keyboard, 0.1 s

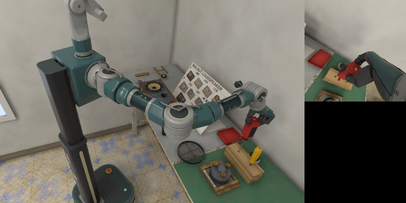R 484 617 646, -2 100 -2, 95 3 31, 35, tips 28 20 124, 23 71 125, 6 70 125, -10 42 56, -22 42 51. Base. Camera 898, 2 62 79, 100 -3 0

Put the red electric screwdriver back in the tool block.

> d1 f5 s1 q1 x15
